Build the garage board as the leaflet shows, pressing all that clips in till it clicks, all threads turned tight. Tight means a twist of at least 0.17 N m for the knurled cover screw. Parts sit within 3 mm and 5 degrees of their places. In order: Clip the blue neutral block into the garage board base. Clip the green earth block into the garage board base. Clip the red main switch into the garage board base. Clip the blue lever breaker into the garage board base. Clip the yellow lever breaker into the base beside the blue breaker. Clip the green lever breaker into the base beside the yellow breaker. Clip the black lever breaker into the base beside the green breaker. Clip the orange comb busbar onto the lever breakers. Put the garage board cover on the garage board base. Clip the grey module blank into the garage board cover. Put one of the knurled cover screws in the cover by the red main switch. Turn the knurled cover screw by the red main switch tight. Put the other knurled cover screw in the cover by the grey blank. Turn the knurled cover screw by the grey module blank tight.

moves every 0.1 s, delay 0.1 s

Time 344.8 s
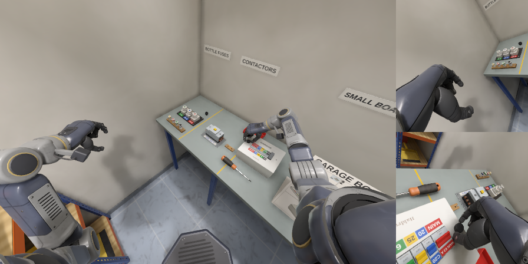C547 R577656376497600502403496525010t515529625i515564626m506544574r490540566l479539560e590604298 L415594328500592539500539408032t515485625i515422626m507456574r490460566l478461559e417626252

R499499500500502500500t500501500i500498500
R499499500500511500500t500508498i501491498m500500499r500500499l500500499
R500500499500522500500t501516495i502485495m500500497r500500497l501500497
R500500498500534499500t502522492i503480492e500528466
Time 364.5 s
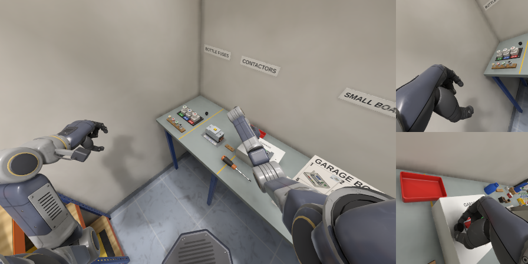C547 R578657378503600499599497490008t514530624i517561625m507545562r490543556l478542551e563613304 L416594328500592539500539408032t515485625i515422626m507456574r490460566l478461559e417626252

R500499499500520500500
R500499498t508521493
hold
hold
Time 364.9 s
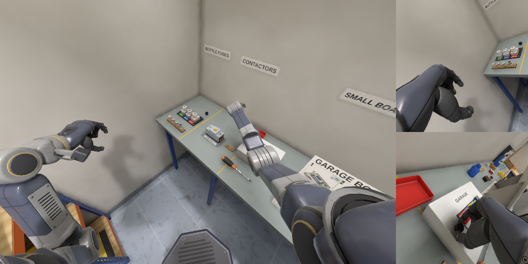C547 R578657378503600498592497460008t514531624i517561626m507545562r490543556l478542551e559604311 L416594328500592539500539408032t515485625i515422626m507456574r490460566l478461559e417626251

R500497498t506516495i501486495
R500495498499499501500t502505499i500495499
R500494498500491500500t499499500i500501500
R499494498500481500500t499498500i500502500
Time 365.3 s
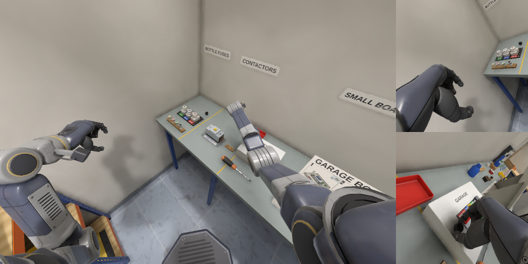C547 R578657377502600497592497461008t514530624i517562626m507545562r490543556l478542551e559604311 L415594328500592539500539408032t515485624i515422626m507456574r490460566l478461559e417626251

R499496497500469500500t499497500i500503500
R499499497500460500500t500497500e521528467
R500500498500456500500t500498500
R500500499500455501500t501500500i500501500m500499503r500498502l500499502
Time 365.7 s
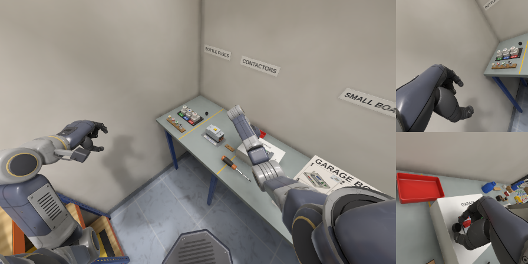C547 R577655377503600499600497504013t513527625i517565626m507545562r490543556l478542551e566615300 L416594328500592539500539408032t515485625i515422626m507456574r490460566l478461559e417626251

R500500499500456501500i499501500m500498507r500499504l500499503
R499500499500456500500i499501499m500498508r500498507l501497504
R500500499500456500500m500499507l501499505e514512469
R500500499501457500500t501500500r500500504
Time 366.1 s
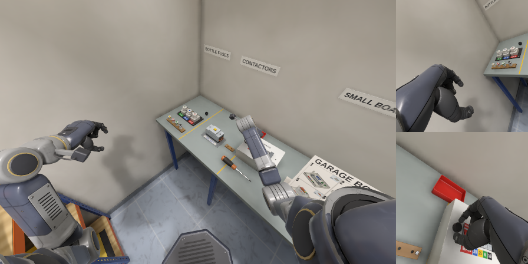C547 R577656377503600501576497565013t514527624i516566626m507543569r490542560l478540554e572624284 L415595328500592539500539408032t515485625i515422626m507456574r490460566l478461559e417626251

R501499499501459501500r500500502l500500503
R501499499500461500500m500501502r500500502
R501500499500466500500l500500502
R501500500500473500500i499500500r500500501e514494498
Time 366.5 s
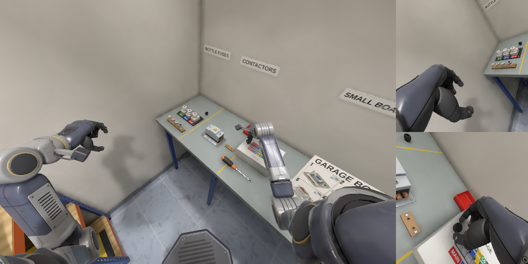C547 R577655378502600503524497597013t515527625i516567625m507543573r490541564l478539558e578626276 L415594328500592539500539408032t515485625i515422626m507456574r490460566l478461559e417626252

R501502500500485500500r500499501l501500501
R500504499
hold
hold
